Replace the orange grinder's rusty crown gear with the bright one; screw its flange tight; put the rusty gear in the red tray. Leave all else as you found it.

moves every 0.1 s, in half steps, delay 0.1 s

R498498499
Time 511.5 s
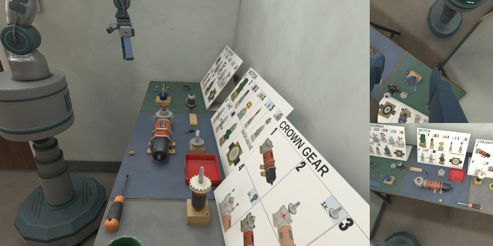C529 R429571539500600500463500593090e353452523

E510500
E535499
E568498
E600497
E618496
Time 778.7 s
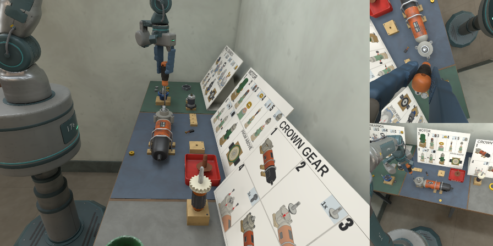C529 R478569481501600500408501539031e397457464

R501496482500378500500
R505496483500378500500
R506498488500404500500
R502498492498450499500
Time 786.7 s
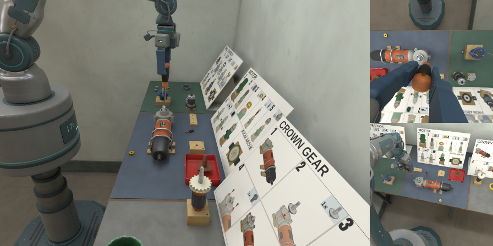C529 R482571484500600496546503589031e402460467

R513510491502622495500
R511510488500622494500
R510510487500622497500
R507510485500620496500
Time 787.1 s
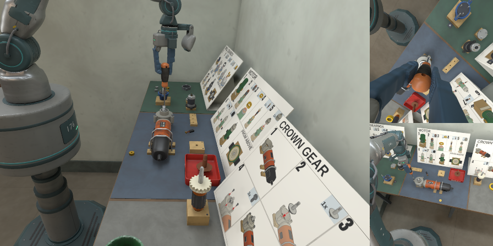C529 R485571482498600497598503522031e405461466

R502510482499622496500
R498510482498622496500
R494510481499622496500
R490510483498622496500
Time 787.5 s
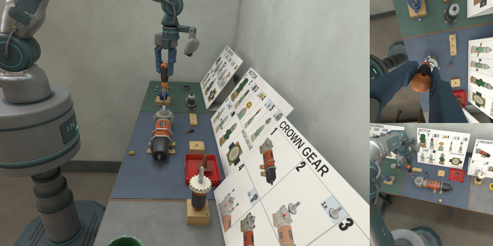C529 R486571479497600499580502440031e405461464

R489508486498614497500
R491500492498574499500
R495490497498530499500
R496488498
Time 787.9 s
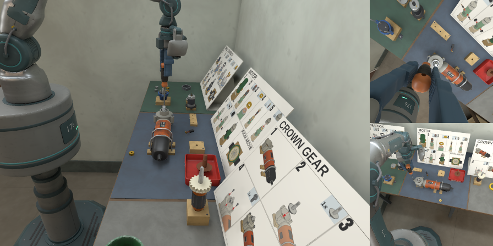C529 R485570477498600501538501407031e403460463

R496490500500492500500
R500496504500452500500
R507496509500408500500
R506496515500384500500
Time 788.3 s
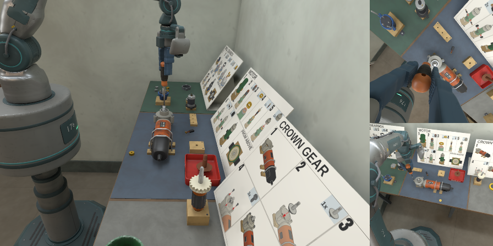C529 R485569478498600499565501424031e404460464

R503496515502378501500
R499498516503378500500
R496498515502378499500
R491498514502380500500
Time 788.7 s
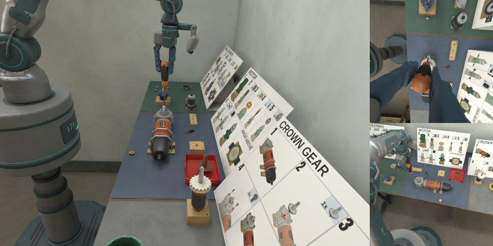C529 R486569481499600498600501491031e404461465

R488496514502380500500
R487496511502378500500
R485498508502378501500
R482498504500378503500
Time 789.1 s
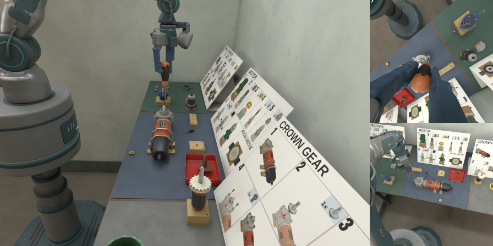C529 R484569484501600498571501570031e402460466

R480498501500378503500
R480496497501378502500
R482496492500378500500
R484496488500378500500
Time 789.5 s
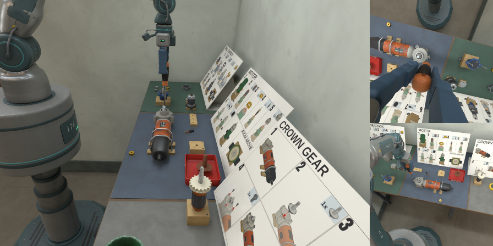C529 R480569484501600499481501598031e399458466

R484498487500378502500
R489498484499380502500
R492498484500380500500
R495496483500378500500
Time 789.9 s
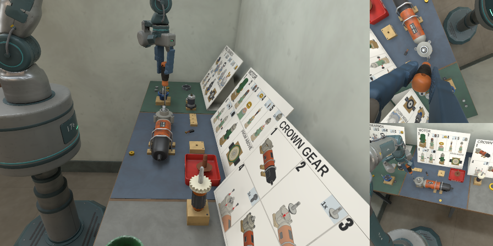C529 R478570481502600500413502549031e397457464

R499496482500378500500
R503496482500378500500
R505498486500386500500
R503498490498426500500
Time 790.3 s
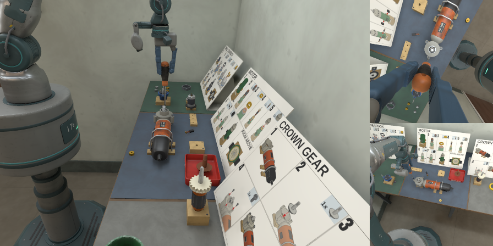C529 R478569478501600501403502475031e397457463

R499498496498470499500
R498496499
hold
hold
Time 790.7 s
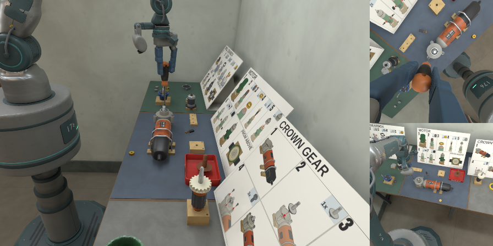C529 R479569478501600500411501454031e397457463

hold
hold
R499498497
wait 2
R496496500502498501500
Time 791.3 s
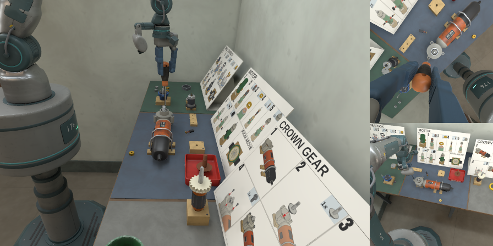C529 R479570477501600500411501454031e397457463

hold
R496500500500502500500
R496504500498510499500
R495508502500510500500
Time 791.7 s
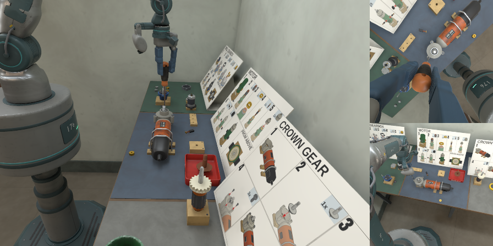C529 R479570477501600500410501456031e398457463

R497508501
R496508503501526498500
R491506509501572498500
R492506514501608498500
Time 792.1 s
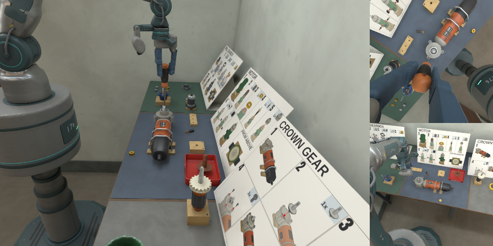C529 R478571478502600500405502470031e398457463

R495506515502620500500
R500506516502620500500
R501506516502620500500
R505506515503622497500
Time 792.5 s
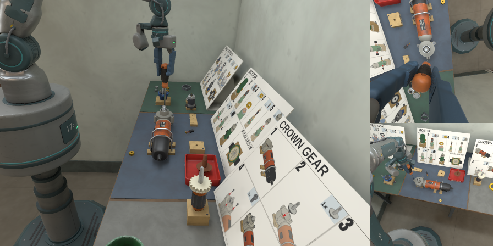C529 R478571482501600499420502560031e398457465

R507506512502622496500
R511506509503622497500
R512506507502620496500
R513506504501620496500
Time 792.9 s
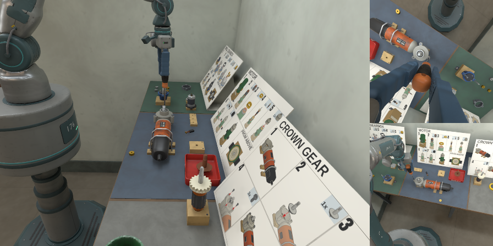C529 R480571484501600498483502599031e399458466

R514506501500622496500
R516506496499622496500
R514506492500622496500
R511506488499622496500
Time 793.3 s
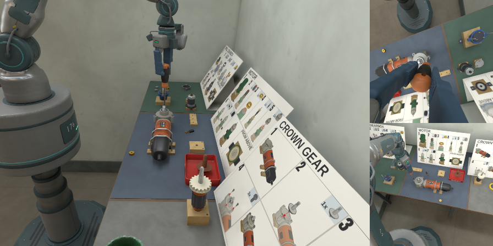C529 R484571484500600497572502569031e403460467

R510506484500622497500
R508506484498622499500
R504506482498622499500
R498506482498620498500
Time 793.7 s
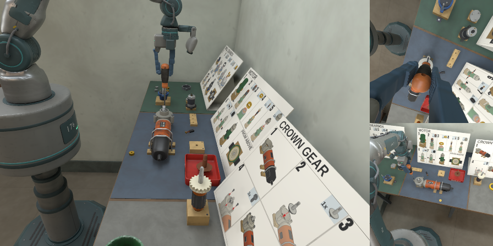C529 R486572481498600498599502490031e405462466

R494506481498620498500
R490506482498622501500
R488506484498622501500
R488500490499596501500
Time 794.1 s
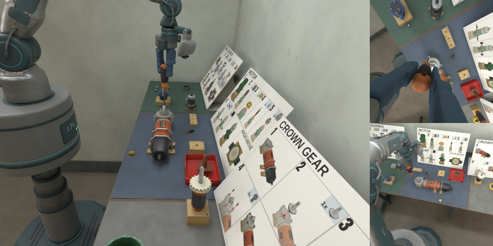C529 R485572478499600500565501424031e405461464

R490488493499550502500
R494484499
R496486498
R501494503500474500500
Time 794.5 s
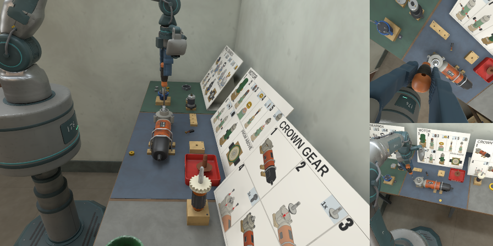C529 R484570477498600500538501407031e403460463

R504496506500428500500
R505496513500392500500
R504496515503380500500
R501498516503380500500
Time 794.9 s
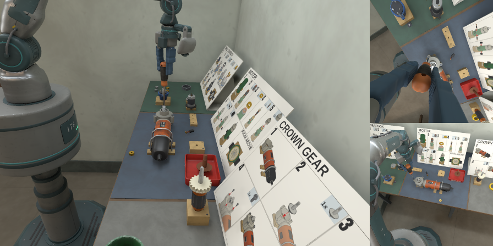C529 R485570480498600499586501450031e404461465

R497498515502380499500
R495498516502378499500
R491496515502378500500
R487496510502378500500
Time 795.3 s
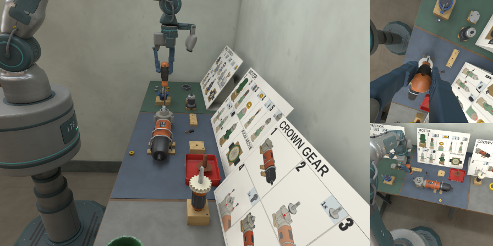C529 R485570483499600498597501523031e403461466

R484498509502380501500
R482498506501380503500
R482498502500378503500
R480496499501378502500
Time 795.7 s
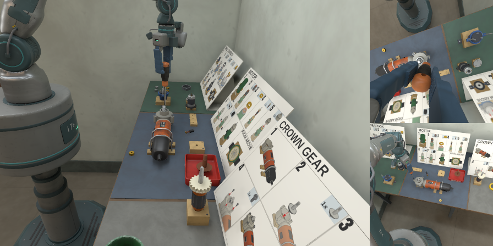C529 R482570484500600498545501589031e401459466

R479496495501378502500
R483496492500378500500
R485498489500378502500
R488498486499378502500
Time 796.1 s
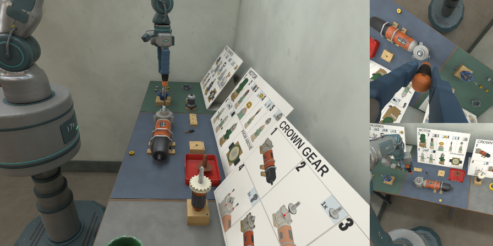C529 R479570483501600499451502587031e398457465

R491496483500378500500
R492496482500378500500
R496496481500378500500
R501498482500378500500
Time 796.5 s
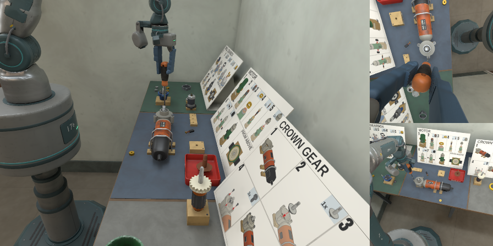C529 R477570480502600500402502518031e396456464

R505498485500378500500
R504498488498404500500
R502496492498452499500
R499496497
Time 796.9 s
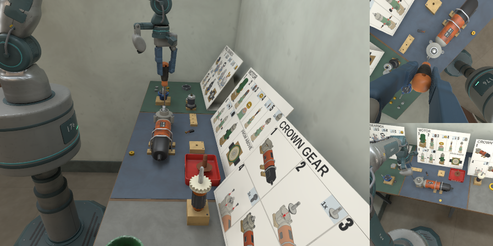C529 R479570478501600500410501456031e397457463

R498496499500498500500
hold
hold
hold
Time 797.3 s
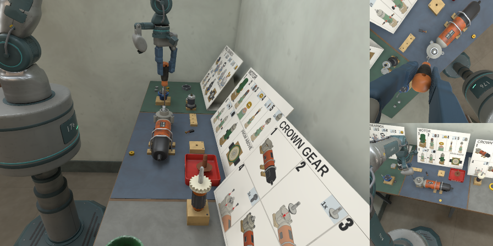C529 R479570477501600500411501454031e397457463

R497502501501506498500
R497506501501510498500
R497510501
R497510501502510501500
R496508505500548500500
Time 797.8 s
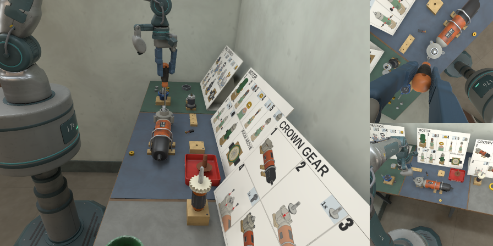C529 R479571478501600500409502458031e398457463

R493506512501592498500
R493506517501616498500
R496506518502622498500
R502506516502622498500
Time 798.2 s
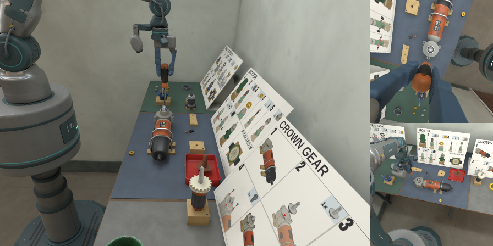C529 R478572480502600499401502510031e398457464

R505506515503622497500
R508506514502620496500
R511506512502620496500
R513506509501622496500
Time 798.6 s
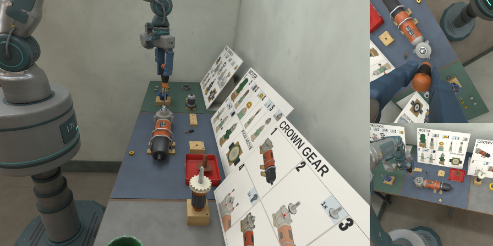C529 R479572483501600498444502582031e399458466

R515506506502622494500
R514506500501622494500
R516506497500622494500
R515506494501622496500
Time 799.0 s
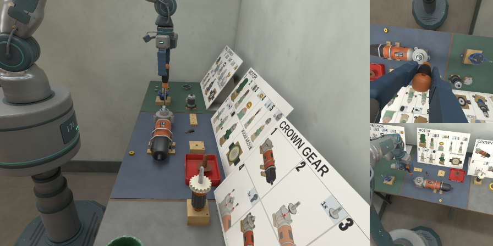C529 R482572485500600497537503593031e403460467

R513506491500620496500
R511506488499620496500
R509506485498622496500
R506506483497622496500
